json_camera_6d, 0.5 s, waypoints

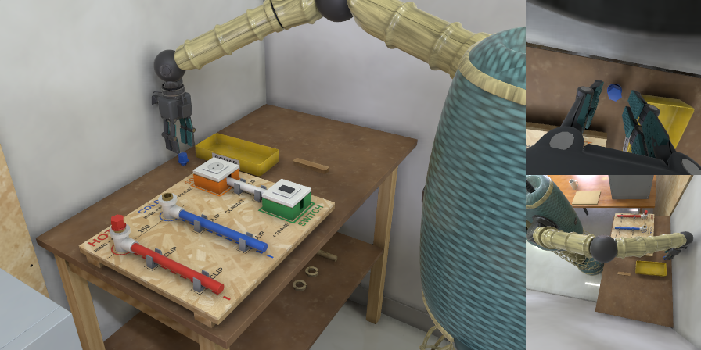R -243 -96 1506, 4 86 51, 66 -40 63, 45. Base. Camera 739, -3 -87 -50
{"arm": {"position": [-0.243, -0.096, 1.506], "rotation": [-0.749, -0.311, 0.584, 0.661, -0.401, 0.634], "gripper": 0.045}, "base": [0.000, 0.000, 0.000]}

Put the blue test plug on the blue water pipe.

{"arm": {"position": [-0.242, -0.064, 1.527], "rotation": [-0.700, -0.338, 0.630, 0.714, -0.377, 0.590], "gripper": 0.045}, "base": [0.000, 0.000, 0.000]}
